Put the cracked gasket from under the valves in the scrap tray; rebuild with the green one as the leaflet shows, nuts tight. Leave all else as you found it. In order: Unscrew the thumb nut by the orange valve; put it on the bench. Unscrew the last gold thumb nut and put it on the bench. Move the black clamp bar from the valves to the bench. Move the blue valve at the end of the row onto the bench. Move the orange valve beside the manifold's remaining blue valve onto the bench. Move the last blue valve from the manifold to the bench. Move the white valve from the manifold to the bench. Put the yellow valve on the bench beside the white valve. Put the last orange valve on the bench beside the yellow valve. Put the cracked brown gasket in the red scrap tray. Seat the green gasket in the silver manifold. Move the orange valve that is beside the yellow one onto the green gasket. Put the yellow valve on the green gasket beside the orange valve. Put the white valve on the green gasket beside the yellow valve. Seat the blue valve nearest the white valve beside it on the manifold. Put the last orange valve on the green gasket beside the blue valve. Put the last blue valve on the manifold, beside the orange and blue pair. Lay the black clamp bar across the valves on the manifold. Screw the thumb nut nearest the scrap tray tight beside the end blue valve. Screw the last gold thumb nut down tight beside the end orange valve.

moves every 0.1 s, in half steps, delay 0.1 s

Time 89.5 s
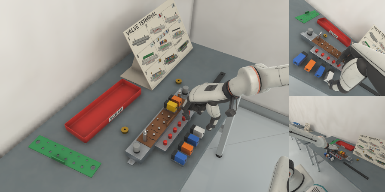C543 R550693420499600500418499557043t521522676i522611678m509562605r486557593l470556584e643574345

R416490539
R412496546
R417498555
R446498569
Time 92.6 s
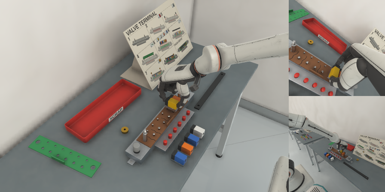C543 R529692445500600500418500557027t521533676i522600678m509561595r486558585l470557577e622575367

R590496450m500501496r499501497l500501497
R597500449
R590508455m500502498r499502498l500501498
R579520465
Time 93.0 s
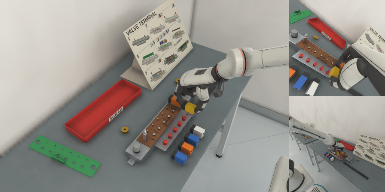C543 R547690435499600501418498557027t521533676i522600678m509562590r486559581l469559573e636573353

R553542478
R524564491
R507572499
R503556503
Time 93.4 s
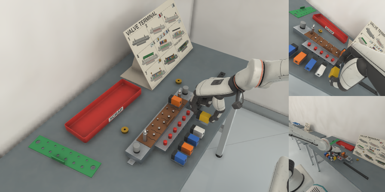C543 R558699430499600501418499557028t521533676i522600678m509564590r485560580l469559572e639573349

R503534500
hold
hold
hold
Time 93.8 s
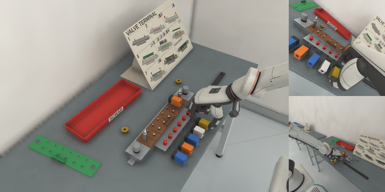C543 R558707430500600500418500557028t521533676i522600678m509564590r485560580l469559572e635573354

hold
Rt501512498i501488498
Rt500501500i500499500
Rt500499500i500501500
Rt500499500i500501500
Rt500498500i500502500
Rt500498500i500502500
Rt500491500i500508500m500499506r500499502l501498504
Rt500493500m500498510r500497509l500498504
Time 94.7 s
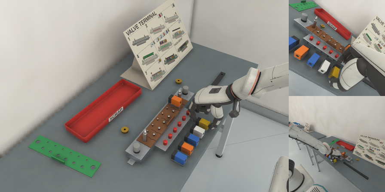C543 R558707430500600500418500557033t521530676i522603678m509564590r485560580l469559572e635573354

Rm500498511l501497508
Rm500500508r500499504
Rt500499500m500500505r500500503l501500504
Rm500500503r500500503l501500502
